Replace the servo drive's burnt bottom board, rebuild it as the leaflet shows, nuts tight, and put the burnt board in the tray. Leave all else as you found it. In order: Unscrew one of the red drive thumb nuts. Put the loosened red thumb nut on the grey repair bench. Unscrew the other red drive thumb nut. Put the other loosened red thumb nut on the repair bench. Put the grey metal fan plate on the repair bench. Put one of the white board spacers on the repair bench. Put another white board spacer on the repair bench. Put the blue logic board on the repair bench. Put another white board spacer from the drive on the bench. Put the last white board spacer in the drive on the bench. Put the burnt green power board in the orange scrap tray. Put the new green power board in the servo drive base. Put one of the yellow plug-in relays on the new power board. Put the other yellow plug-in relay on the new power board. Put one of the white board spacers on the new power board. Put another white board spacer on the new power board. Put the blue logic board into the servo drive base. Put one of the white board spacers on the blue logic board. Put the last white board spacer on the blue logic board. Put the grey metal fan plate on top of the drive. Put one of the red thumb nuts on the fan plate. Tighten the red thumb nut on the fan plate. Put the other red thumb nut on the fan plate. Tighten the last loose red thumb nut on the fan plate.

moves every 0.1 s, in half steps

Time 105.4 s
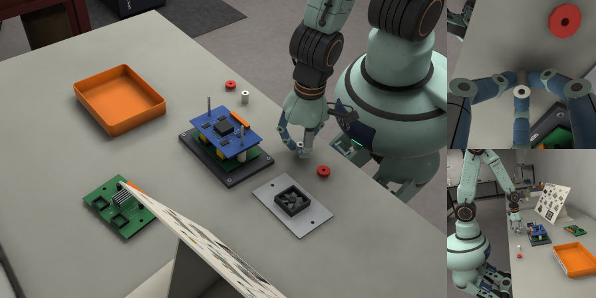C545 R542679431500600500420500440013t500486646i513508646m488507646e569538460

hold
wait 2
Rt500506497m509495495
Rt500503499i496497498m505498498
Rt500499500i501500500m500501500
Rt500498500i502501500m498501500
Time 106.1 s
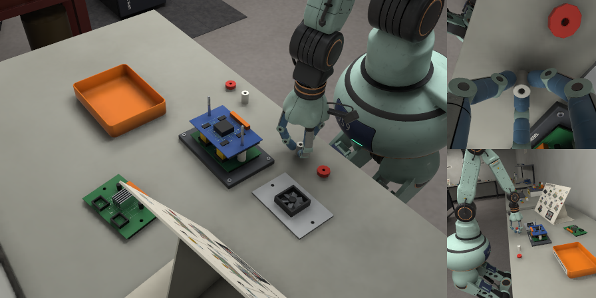C545 R542678431500600500420500440016t500484646i514508646m487508646e569538460

Rt500496500i504502500m496502500
Rt500488500i510506500m489506500
Rt500487500i511506500m488507500
Rt500491500i508505500
Rm495502500
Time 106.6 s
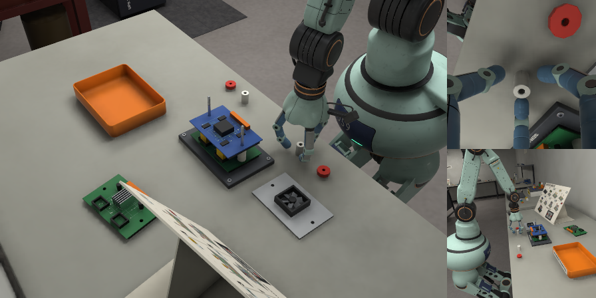C545 R542679431500600500420500440042t500471646i525514646m475514646e568538460

hold
hold
R500488500
R500468500
R494450499
R480438500
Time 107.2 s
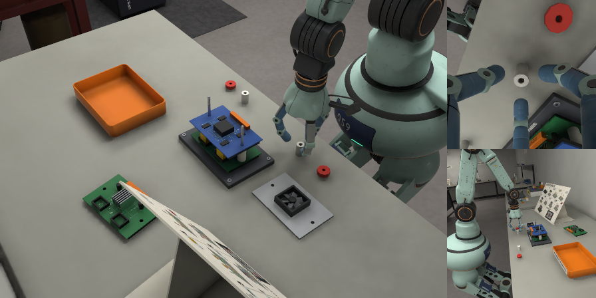C545 R542672431500600500420500440043t500471646i525515646m474514646e573536465

R459436503
R434436505
R416438506
R410446505
R405454505
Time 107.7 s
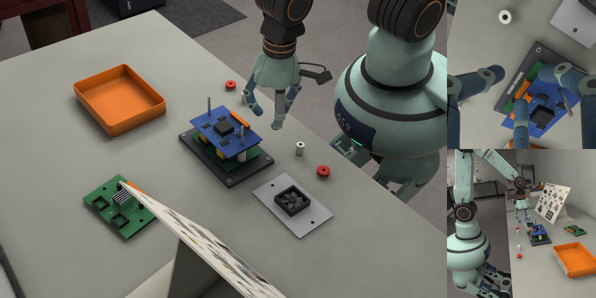C545 R523655432500600500420500440043t500471646i525515646m474514646e576534469

R403462506
R412474506
R425492505
R450514504
R477534503
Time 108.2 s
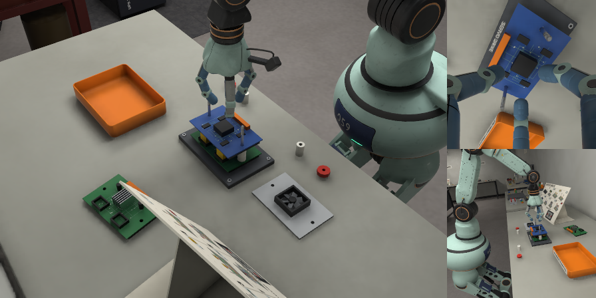C545 R502651433501600500420501440043t500471646i525515646m474514646e565538465

R494550499
R498560499
R500554500
R500536500
R502520501
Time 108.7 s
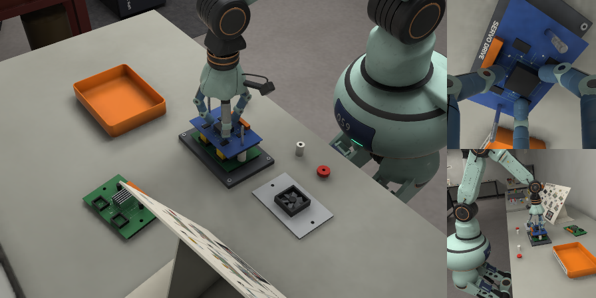C545 R501664433500600500420500440043t500471646i525515646m474514646e558542462

hold
R500502500
Rt500499501m500501501
hold
Rt500503501i497498501m503499501
Rt500505500m504498500
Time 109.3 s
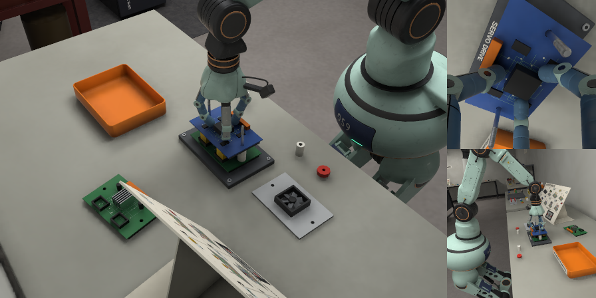C545 R501665433500600500420500440041t500472647i525515646m475514647e557543461

Rt500505500i496498500m504498500
Rt500501499i499499499m501499499
Rt500505498i493496497m507496497
Rt500509496i486492494m513493494
Rt500513494i482490491m518490491
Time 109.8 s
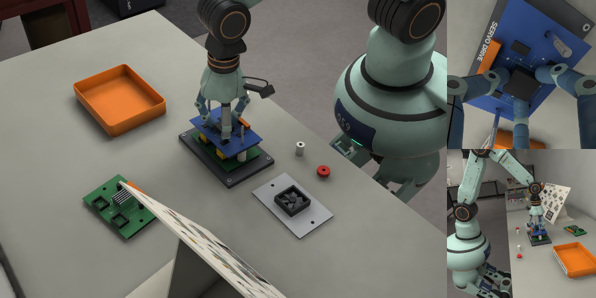C545 R501665433500600500420500440033t500478646i522512646m479512646e557543461

Rt500512495m517491492
R500496500
R500480500t500510496
R500462500
R502446501
